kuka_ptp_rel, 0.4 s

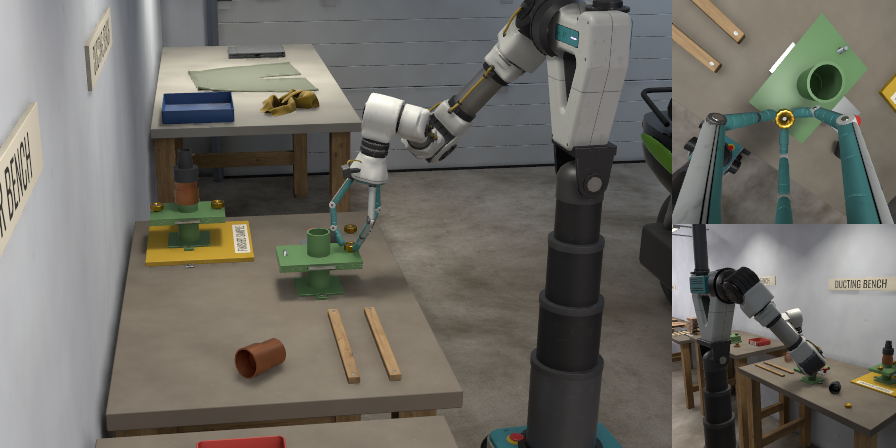R joints 33 26 -56 121 32 -109 147, 487 -72 919, 21 -1 -98, 14 -99 4, 28, tips 0 -20 198, 20 11 200, -16 9 198. Torso joints 475. Camera 921 1996 1707, -18 -93 -33, -98 19 0

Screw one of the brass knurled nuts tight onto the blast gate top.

PTP_REL {A1 9.26, A2 6.16, A3 -9.68, A4 2.02, A5 7.86, A6 6.22, A7 -36.95}
GRIP(29.6)
SET_thumb({thumb_x 0.0, thumb_y -0.5, thumb_z 0.2})
SET_index({index_x 1.3, index_y 0.7, index_z 0.4})
